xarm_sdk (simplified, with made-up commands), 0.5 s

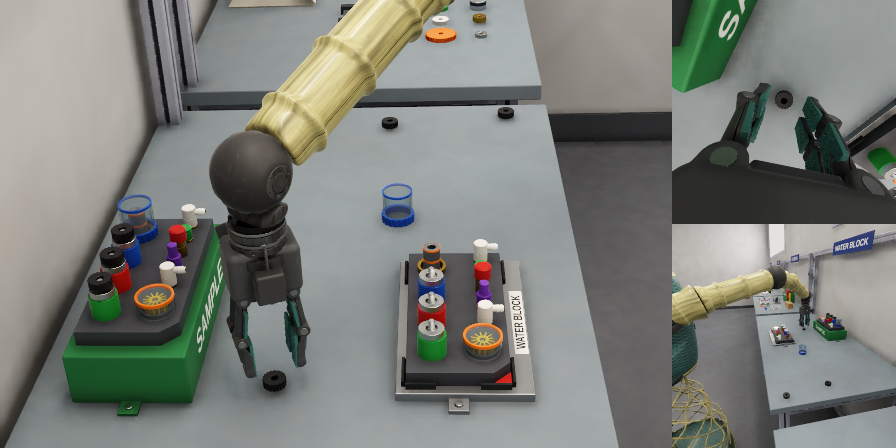R 997 -40 917, 0 1 -100, -99 12 0, 45. Camera 1275 919 1684, -31 -80 -52, -92 39 -5
arm.set_servo_cartesian([997.1, -39.7, 917.2, 179.9, 0.3, -96.8])
arm.set_gripper_position(341)

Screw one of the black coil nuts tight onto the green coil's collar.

arm.set_servo_cartesian([996.1, -38.9, 887.9, 179.9, 0.3, -96.8])
arm.set_gripper_position(288)
